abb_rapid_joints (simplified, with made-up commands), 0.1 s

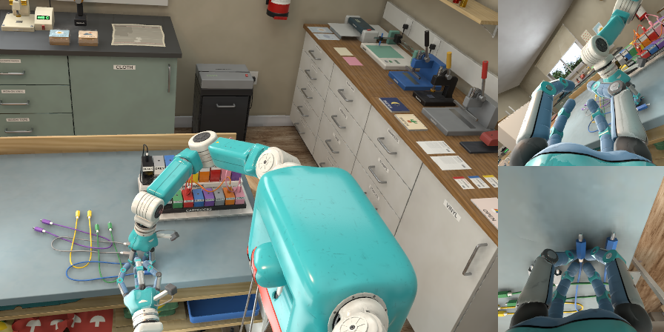R joints 35 65 -51 115 63 -81 11, 394 -331 13, 9 0 -100, 75 66 7, 14, tips 0 -15 122, 15 0 122, 0 13 121, -12 0 121. L joints 58 20 -81 83 -135 -31 -73, 414 -150 183, 8 -96 25, -100 -8 0, 29, tips 0 21 123, 22 0 123, 0 -22 123, -22 0 123. Torso joints 511. Base. Camera 463 745 1123, -26 -78 -56, -96 24 12
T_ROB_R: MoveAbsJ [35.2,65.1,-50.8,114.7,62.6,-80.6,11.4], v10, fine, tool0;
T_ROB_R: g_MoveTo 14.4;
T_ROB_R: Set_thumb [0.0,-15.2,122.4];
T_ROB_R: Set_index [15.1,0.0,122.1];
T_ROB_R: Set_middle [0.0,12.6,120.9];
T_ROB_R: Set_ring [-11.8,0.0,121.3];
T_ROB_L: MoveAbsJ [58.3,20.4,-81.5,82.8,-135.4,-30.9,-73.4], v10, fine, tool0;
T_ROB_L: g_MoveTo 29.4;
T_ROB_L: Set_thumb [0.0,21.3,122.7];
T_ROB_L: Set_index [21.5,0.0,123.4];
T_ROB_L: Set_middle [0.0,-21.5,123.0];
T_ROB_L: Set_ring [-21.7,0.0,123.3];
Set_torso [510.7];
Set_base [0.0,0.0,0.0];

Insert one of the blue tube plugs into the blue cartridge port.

T_ROB_R: MoveAbsJ [35.2,65.1,-50.8,114.6,62.5,-80.5,11.4], v10, fine, tool0;
T_ROB_R: g_MoveTo 0.0;
T_ROB_R: Set_thumb [0.0,-5.7,117.9];
T_ROB_R: Set_index [0.7,0.0,115.0];
T_ROB_R: Set_middle [0.0,-0.1,115.0];
T_ROB_R: Set_ring [0.2,0.0,114.9];
T_ROB_L: MoveAbsJ [58.4,20.3,-81.5,82.8,-135.4,-30.9,-73.4], v10, fine, tool0;
T_ROB_L: g_MoveTo 29.5;
T_ROB_L: Set_thumb [0.0,21.4,122.7];
T_ROB_L: Set_index [21.7,0.0,123.3];
T_ROB_L: Set_middle [0.0,-21.2,123.1];
T_ROB_L: Set_ring [-21.6,0.0,123.4];
